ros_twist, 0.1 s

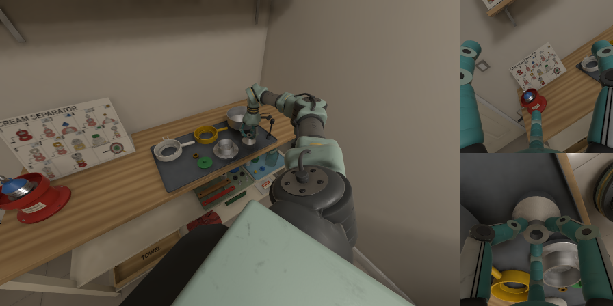R 404 -669 78, 0 0 -100, -15 99 0, 28, tips 0 -21 146, 19 11 147, -20 12 147. L 440 185 518, 80 -60 -9, -60 -80 3, 142, tips 0 82 147, 71 -41 147, -71 -41 147. Base. Head -52 45. Camera 74 -65 619, 43 -56 -71, -79 -62 0

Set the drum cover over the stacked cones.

right_twist: {linear: {x: 0.000, y: 0.001, z: 0.014}, angular: {x: 0.00, y: 0.00, z: 0.00}}
right_gripper: {position: 0.012}
right_thumb: {thumb_x: 0.000, thumb_y: 0.000, thumb_z: 0.000}
right_index: {index_x: -0.016, index_y: -0.009, index_z: -0.014}
right_middle: {middle_x: 0.010, middle_y: -0.005, middle_z: -0.012}
left_twist: {linear: {x: 0.000, y: 0.000, z: 0.000}, angular: {x: 0.00, y: 0.00, z: 0.00}}
left_gripper: {position: 0.142}
left_thumb: {thumb_x: 0.000, thumb_y: 0.000, thumb_z: 0.000}
left_index: {index_x: 0.000, index_y: 0.000, index_z: 0.000}
left_middle: {middle_x: 0.000, middle_y: 0.000, middle_z: 0.000}
cmd_vel: {linear: {x: 0.000, y: 0.000}, angular: {z: 0.00}}
head: {pan: 0.00, tilt: 0.00}
